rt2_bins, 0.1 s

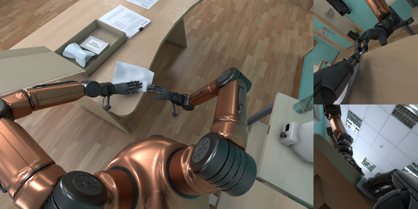R 442 -96 701, 45 83 -34, 16 30 94, 67, tips 12 0 104, 18 78 105, 4 80 105, -10 79 102. L 456 28 724, 6 -18 -98, -27 94 -19, 25, tips 46 -87 62, 22 -120 81, 4 -130 84, -15 -122 82. Camera 40 -16 1401, 43 -12 -90, -26 -97 0

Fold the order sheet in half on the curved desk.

0 128 128 128 128 128 128 47 128 128 128 128 128 128 128 128 128 128 128 128 128 128 128 128 128 128 183 128 128 128 128 128 128 127 130 129 128 128 128
